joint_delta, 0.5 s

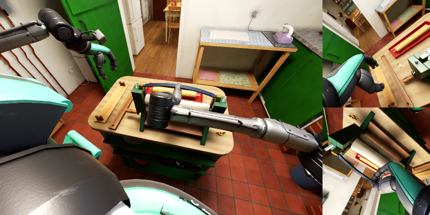R joints 77 -2 -92 108 20 -93 -88, 414 178 264, 96 26 4, 3 6 -100, 0, tips 15 39 124, 23 53 125, 7 54 124, -10 43 56, -22 42 51. L joints 85 116 -77 127 77 -62 33, 349 476 274, -1 0 -100, -95 -30 1, 56, tips 15 -11 124, 24 -82 125, 7 -82 125, -10 -40 66, -21 -39 60. Torso joints 355. Base. Head 32 47. Camera 81 42 560, 55 36 -75, 52 -85 -2

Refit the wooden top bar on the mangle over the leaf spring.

R481501469485473521518499t501507498i499495498m499495497r500499500l500500500 L492493462456564574337501t500500500i500500500m500500500r500500500l500501500 B500500500
